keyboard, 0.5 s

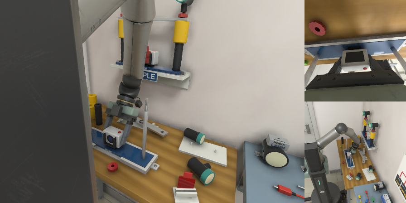R -115 343 467, -23 87 -44, 88 0 -48, 72. Base. Camera 394, 3 38 92, 100 -7 0

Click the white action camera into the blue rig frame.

> f17 s2 x10
